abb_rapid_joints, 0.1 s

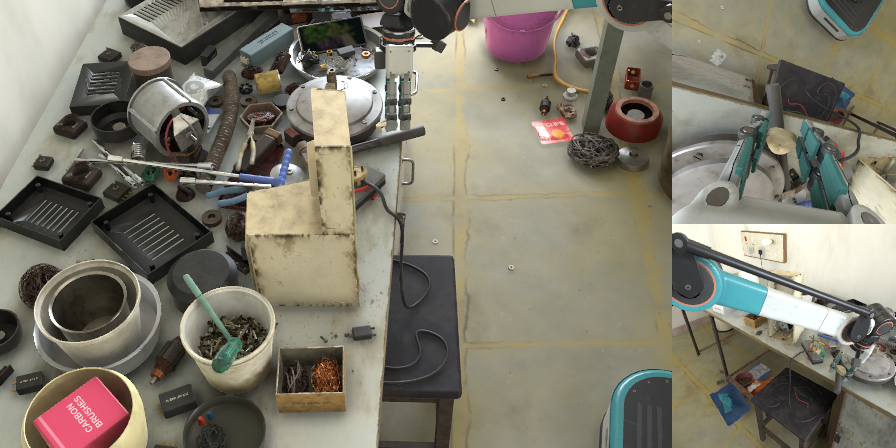R joints 25 71 115 14 99 -39, 786 -289 68, -5 28 -96, -26 93 28, 45. Torso joints 92. Camera 526 963 1114, 21 -65 -73, -96 -26 -5
MoveAbsJ [25.0,71.2,114.7,13.6,99.0,-39.2], vmax, fine, tool0;
g_MoveTo 44.9;
Set_torso [91.7];

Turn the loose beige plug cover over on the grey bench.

MoveAbsJ [20.9,66.5,118.7,7.6,95.1,-41.5], vmax, fine, tool0;
g_MoveTo 39.7;
